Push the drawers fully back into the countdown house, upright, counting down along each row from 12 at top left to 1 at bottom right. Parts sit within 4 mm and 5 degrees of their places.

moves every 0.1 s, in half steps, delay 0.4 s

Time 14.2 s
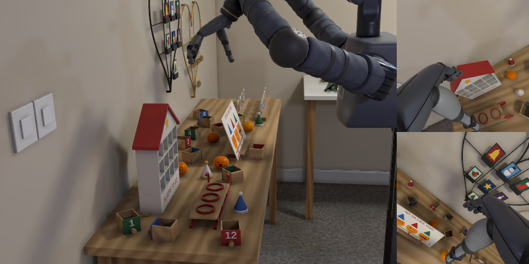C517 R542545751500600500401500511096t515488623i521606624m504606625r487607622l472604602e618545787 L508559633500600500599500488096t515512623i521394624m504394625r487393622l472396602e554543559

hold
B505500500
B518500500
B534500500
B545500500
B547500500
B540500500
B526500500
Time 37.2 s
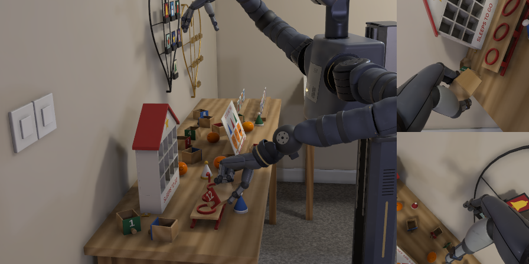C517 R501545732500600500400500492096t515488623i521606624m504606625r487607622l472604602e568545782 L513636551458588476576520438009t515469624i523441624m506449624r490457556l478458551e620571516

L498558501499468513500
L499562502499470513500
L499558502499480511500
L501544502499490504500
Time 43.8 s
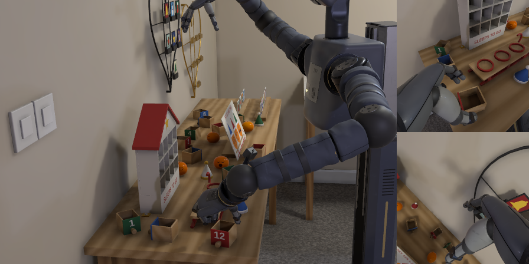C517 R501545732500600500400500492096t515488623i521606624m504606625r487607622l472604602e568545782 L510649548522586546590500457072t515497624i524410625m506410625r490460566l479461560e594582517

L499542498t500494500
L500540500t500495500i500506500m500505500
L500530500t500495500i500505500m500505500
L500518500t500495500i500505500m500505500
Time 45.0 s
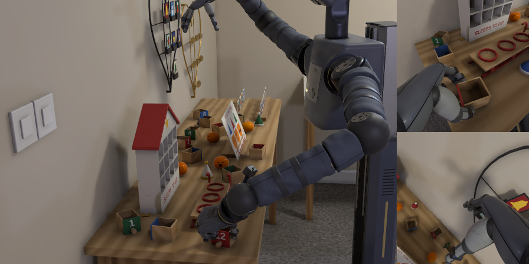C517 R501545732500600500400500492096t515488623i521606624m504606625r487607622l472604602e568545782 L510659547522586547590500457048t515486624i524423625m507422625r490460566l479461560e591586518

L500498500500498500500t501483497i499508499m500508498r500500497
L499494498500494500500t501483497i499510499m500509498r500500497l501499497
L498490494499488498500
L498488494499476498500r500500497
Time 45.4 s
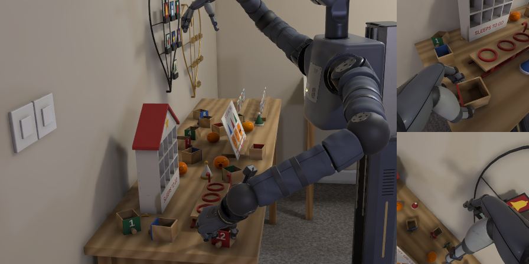C517 R501545732500600500400500492096t515488623i521606624m504606625r487607622l472604602e568545782 L510659547522586546590500457047t515485624i524423625m506423625r490460565l479461559e591586518

L498484494499466498500r500500497l500500498
L499480496499462498500
L498474499499462496500r500499497l500500498
L495470504498462494500
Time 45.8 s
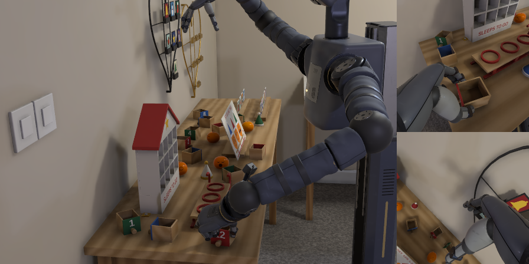C517 R500545732500600500400500492096t515488623i521606624m504606625r487607622l472604602e568545782 L509658547519586548593499463046t515484624i523423625m506423625r490460561l479460555e592585517

L494466508498462494500
L494460514498462494500r499499499l500499499
L493454519500462494500
L490450525501462496500
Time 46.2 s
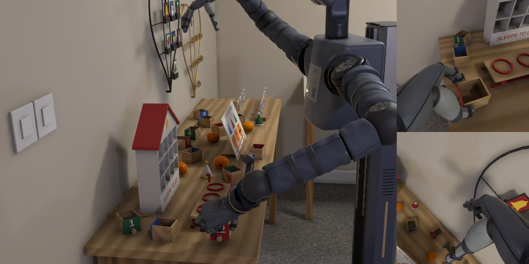C517 R501545732500600500400500492096t515488623i521606624m504606625r487607622l472604602e568545782 L508653546507586551600497491046t515484624i523423625m506423625r490459558l479460553e600580516

L488448530501462496500r500498499l500499499
L485448537501462498500
L485448544501462498500
L482448548502462499500
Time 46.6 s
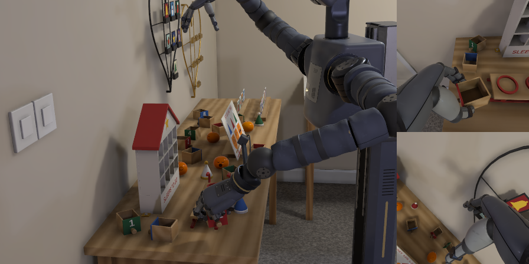C517 R501545732500600500400500492096t515488623i521606624m504606625r487607622l472604602e568545782 L506644549497586551598492519046t515484624i523423625m506423625r490458557l478459551e606576515

L481450553503462503500
L479454560504462505500
L478458562502462506500
L476464565502462506500e418518512
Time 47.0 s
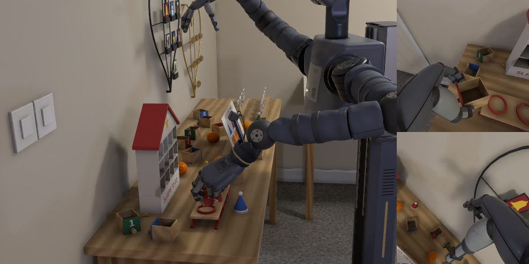C517 R501545732500600500400500492096t515488623i521606624m504606625r487607622l472604602e568545782 L503633558484586549589491545046t515484624i523423625m506423625r490457556l478458551e606574515

L475470567502462508500
L474476570500462508500
L475484567500462508500
L474488565500462508500
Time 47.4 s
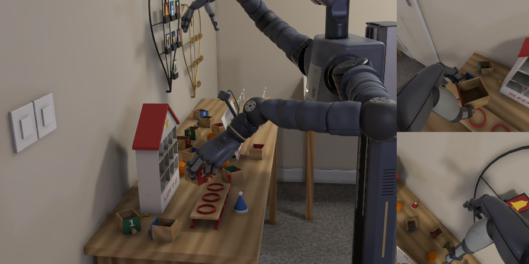C517 R501545732500600500400500492096t515488623i521606624m504606625r487607622l472604602e568545782 L498623571467584543573493569046t515484624i523423625m506423625r490457556l478458551e596578516

L474494563498462507500
L475500559498462507500e394520575
L475504551499464504500
L478504539499470504500
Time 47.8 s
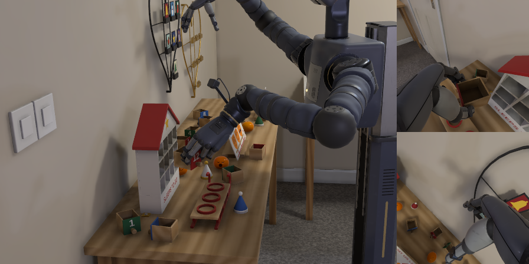C517 R500545732500600500400500492096t515488623i521606624m504606625r487607622l472604602e568545782 L491618585451581532551497586046t515484624i523423625m506423625r490457556l478458551e574583523

L485506529499480502500
L492504515500490500500
hold
hold
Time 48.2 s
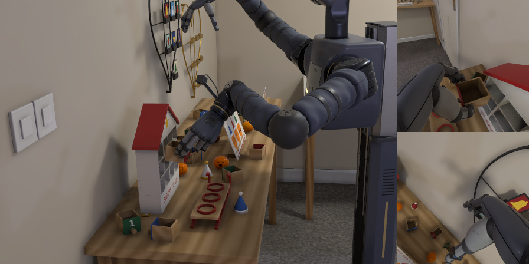C517 R500546733500600500400500492096t515488623i521606624m504606625r487607622l472604602e568545782 L485618597441579516526499597046t515484624i523423625m506423625r490457556l478458551e551588539

L501500498500500500500
L500500500
L496502501499500502500
L490504503499500504500
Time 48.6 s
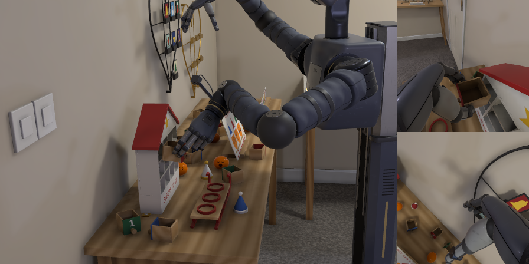C517 R500545732500600500400500492096t515488623i521606624m504606625r487607622l472604602e568545782 L483618599440579512519500598046t515484624i523423625m506423625r490457556l478458551e545590546

L484506502
L480506503500500500500
L476500504498500492500
L474492505498500484500
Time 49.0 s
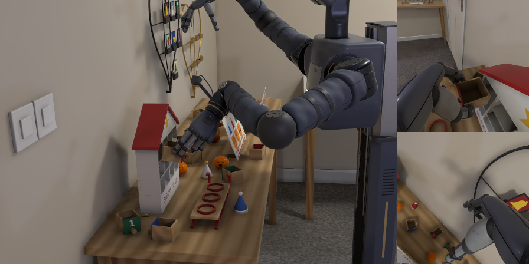C517 R500545732500600500400500492096t515488623i521606624m504606625r487607622l472604602e568545782 L483619599439579511518500598046t515484624i523423625m506423625r490457556l478458551e545590546

L474490505498500484500
L476492504497500488500
hold
L496498501
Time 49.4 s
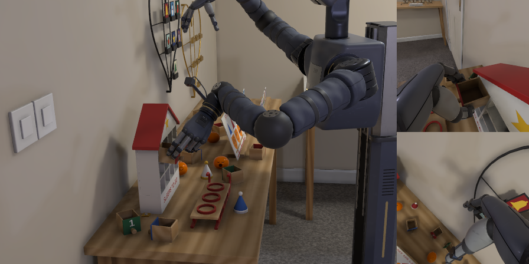C517 R501545732500600500400500492096t515488623i521606624m504606625r487607622l472604602e568545782 L478619600441580510518501598046t515484624i523424625m506423625r490457556l478458551e543591548

hold
hold
Lt501487498i500507499m500506499
L500502500t500496500i500502500m500502500
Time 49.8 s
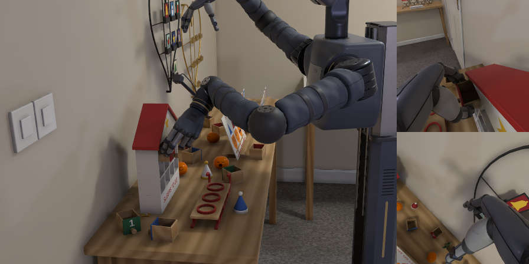C517 R500545732500600500400500492096t515488623i521606624m504606625r487607622l472604602e568545782 L474618601447585509518501598046t515484624i523423625m506423625r490457556l478458551e540589551

Lt500501500i500499500m500499500
Lt500502500i500498500m500498500
L504498499t500503500i500496500m500497500
L510498497t500504500i500496500m500496500
L526498495t500511500i500489500m500489500r500502504l500501504e507496490
L540500495t500509500r500501503l500501503e510494485
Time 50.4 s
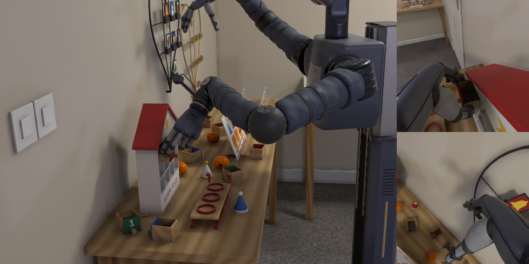C517 R500545732500600500400500492096t515488623i521606624m504606625r487607622l472604602e568545782 L474618601447584509518501598048t515485624i524423626m507423625r490457556l478458551e540589551

L543500507r500502507l501502506e505482486
L538502516r500501504l501501503e495472497
L521502530501500498500i500499500r500500504l500500502e483468515
L504504538r500500502l500500502e478476525
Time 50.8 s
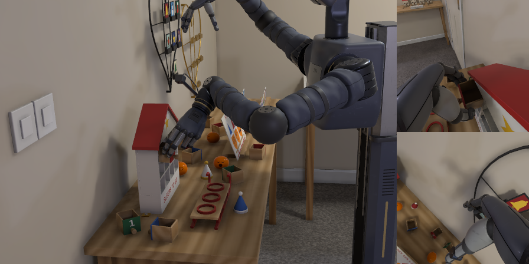C517 R500545733500600500400500492096t515488623i521606624m504606625r487607622l472604602e568545782 L477618601447584509518501598058t515490624i524417626m507417625r490457556l478459551e541589550

L482502534r500500502e478488531
L467500524r500500502e481492528
L459498516r500500502l501500502
L459498509r500501501
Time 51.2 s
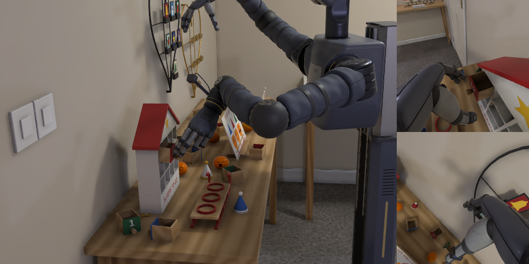C517 R501545732500600500400500492096t515488623i521606624m504606625r487607622l472604602e568545782 L485619604447584510518500598071t515496624i524410625m507410625r490459563l478460556e540584550

L469498507r500501501
L480498503
hold
L498500501
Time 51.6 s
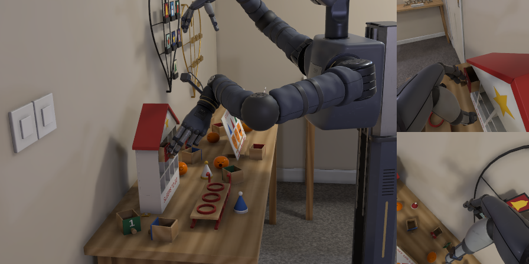C517 R500546733500600500400500492096t515488623i521606624m504606625r487607622l472604602e568546782 L479619610448585510518500598072t515497624i524410626m507410625r490459565l478461558e535581556

hold
hold
hold
Rr500499500 Li502499500
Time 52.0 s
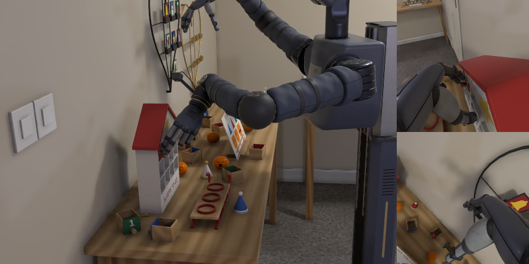C517 R501545733500600500400500492096t515488623i521606624m504606625r487607622l472604602e568545782 L474618611448585510518500598072t515497624i523410626m507410625r490460566l479461559e534581558

Ri501500500m501500500r500480501l501492504
Ri502500500m502500500r501448487l503463506
Rr502436457l507439486
Ri502500500r502456447l507444457 Li502498500
Rr502484459l505472452
Rr501498485l501496470
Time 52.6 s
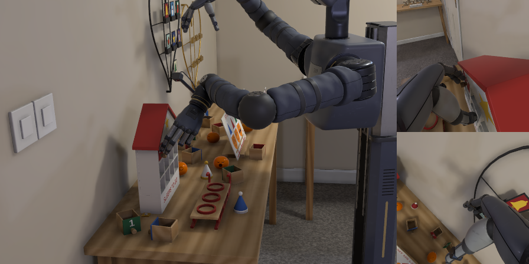C517 R501545732500600500400500492096t515488623i521606624m504606625r487602622l472603603e568545782 L474618611448585510518500598072t515497624i523410626m507410625r490460566l479461559e534581558

Rr500500498l500501493
Rt500504501i500493501m500496500r500500497l500500497 L501500498
R497494497502492499500t500512501i500485501m500488500l500500498 L521500494i502498499
R498488494504484501500t500511501 L545498490
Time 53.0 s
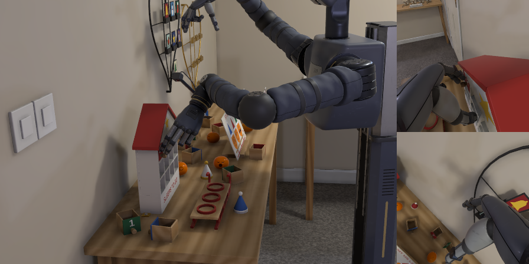C517 R501545732500600500400500492096t515488623i524605624m506606625r490540572l480538570e568545782 L474619611448585510518500598072t515497624i523410626m507410625r490460566l479461559e534581558

R500496492507474502500t500511500i500496500m500488500 L555496483499504496500i499501500e518494468
R499510490509466502500t500505500i500498500m500495500 L553492475498508492500
R497520490509464502500i500498500m500499500 L545486461496516485500
R495528491509464504500t500509501i500493500m500497500r500501498l500500499 L537482448494522477500
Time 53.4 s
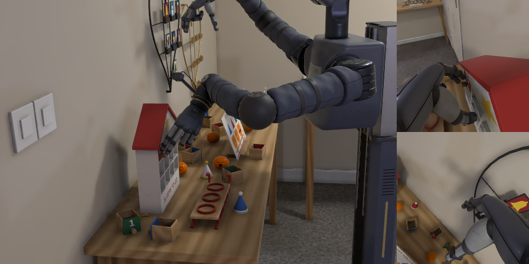C517 R500545732500600501401500490093t515492624i524598626m506602625r490540567l479539560e567545782 L476618610448585510518500598072t515497624i525409625m507410625r490460566l479461559e535582557

R497534488507462504500t500501500i500499500m501499500r500501500l501500500e501512504 L530476436493524473500e552450434
R499540488507462504500i500501500l500500501 L525470427491524474500e559442436
R499544488508464506500r500500501l500500501 L520468422489524476500e564456439
R497550488508464506500 L517468419489524476500
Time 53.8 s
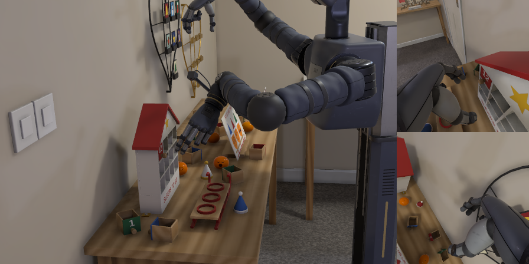C517 R500546731498600506406500467074t515502624i524591626m506592625r490540566l479539559e567546782 L487617605454588512525500597072t515497624i524410625m507410625r490460566l479461559e540580549

R494556487506464507500 L515468419487524477500
R494560485506464507500 L513468420485524477500
R496562487506464507500 L514470423485524477500
R496564487506462507500 L516472429486524479500
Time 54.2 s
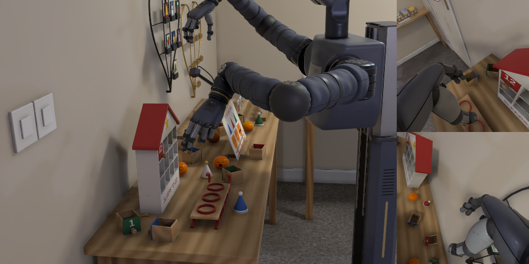C517 R499554729493599511417500445071t515504624i524589626m507590625r490541566l479539560e568551784 L493612591471595512540500592072t515497624i524410625m507410625r490460566l479461559e553570535

R496566487504462507500 L516476439488516487500
R496568485504464507500 L516482452493508491500
R496570485503464510500 L509490473497504497500
R494572487503464510500
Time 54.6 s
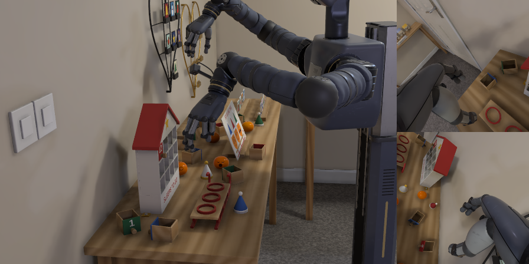C517 R498566726485598514435500424072t515503624i524590626m507591625r490541566l479539560e570557786 L497605573490599507556500583072t515497624i524410625m507410625r490460566l479461559e566566526

R494574487503464510500
R494574487503464510500e505512503
R496572487500462508500e500506500
R496572487501462510500
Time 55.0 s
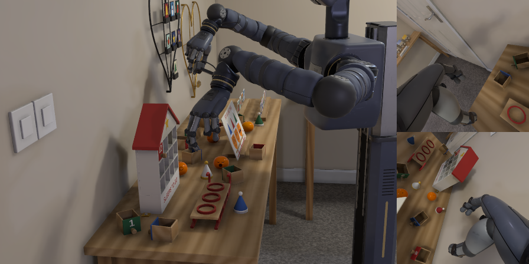C517 R496583722474596511462500408072t515503624i524590626m507591625r490541566l479539560e572563788 L501601561500600501565499576072t515497624i524410625m507410625r490460566l479461559e573566522

R494572487501464510500
R494572487499464511500
R495570489498462509500
R495568491498462509500
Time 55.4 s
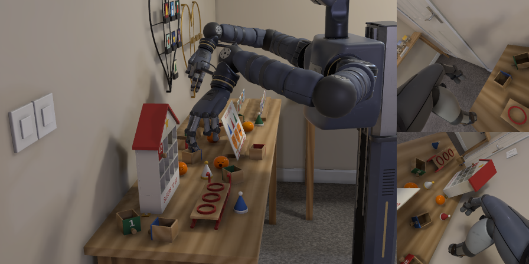C517 R495599719465594504489500401072t515503624i524590626m507591625r490541566l479539560e572566788 L501601561500600500565500576072t515497624i524410625m507410625r490460566l479461559e573566522

R495564491499464511500
R495562489497464511500
R495560491496462509500
R496558493496462507500
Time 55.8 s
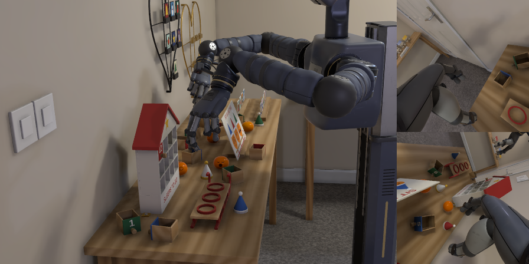C517 R493615715459591493517500401072t515503624i524590626m507591625r490541566l479539560e570569788 L501601561500600500565500576072t515497624i524410625m507410625r490460566l479461559e573566522

R495554495494462508500
R495552495494462510500e466516482
R495552495494464510500e466516481
R496552495496466507500e465520479
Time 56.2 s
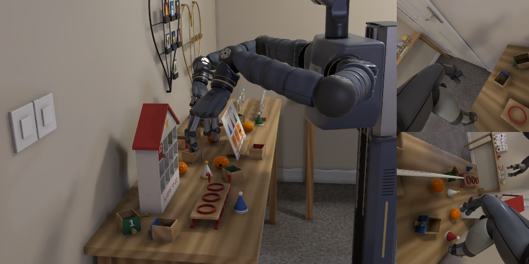C517 R492628713457588479543500410072t515503624i524590626m507591625r490541566l479539560e564572786 L501601561500600500565500576072t515497624i524410625m507410625r490460566l479461559e573566522

R497550497497474505500e470520481
R497544497497484503500 Le502496499
R498526499
hold
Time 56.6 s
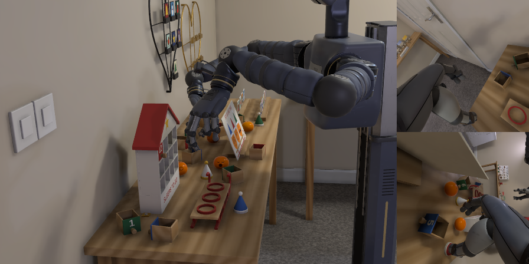C517 R491640711459584463567500425072t515503624i524590626m507591625r490541566l479539560e557576782 L501601561500600500565500576072t515497624i524410625m507410625r490460566l479461559e573565522

hold
hold
hold
hold
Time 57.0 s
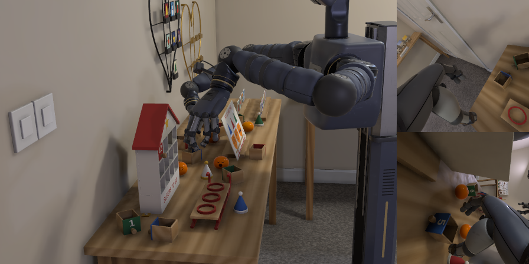C517 R490649710463582456576500435072t515503624i524590626m507591625r490541566l479539560e552580778 L501601561500600500565500576072t515497624i524410625m507410625r490460566l479461559e573565522

R501518502t500505500i500496500m500495500
R499534502
R499542502t500505500i500496500m500495500
R500540500t500505500i500495500m500495500 L500500500
